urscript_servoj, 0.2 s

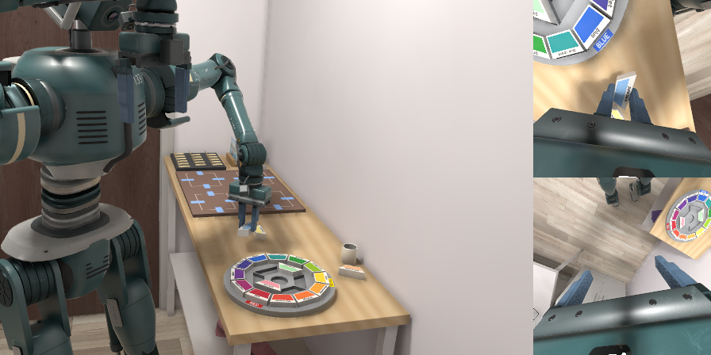R joints 138 33 -98 106 -47 97 -107, 336 -105 504, 0 0 -100, 0 100 0, 110. L joints 74 109 -121 130 -119 53 -51, 176 424 78, 0 -1 -100, -99 -16 0, 26. Torso joints 487. Base. Camera 940 -722 683, -50 81 -32, 83 55 7
servoj([2.4014, 0.5820, -1.7086, 1.8495, -0.8190, 1.6988, -1.8734]) # right
rq_move(0) # right
servoj([1.2963, 1.8998, -2.1138, 2.2737, -2.0820, 0.9216, -0.8874]) # left
rq_move(195) # left
set_torso([0.487])
set_base([0.000, 0.000, 0.0000])

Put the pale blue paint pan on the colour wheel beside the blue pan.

servoj([2.4023, 0.5825, -1.7079, 1.8482, -0.8174, 1.7008, -1.8737]) # right
servoj([1.3089, 1.7007, -2.0581, 2.2573, -2.0661, 0.9826, -0.9305]) # left
rq_move(207) # left
set_torso([0.486])
set_base([0.000, 0.000, -0.0001])
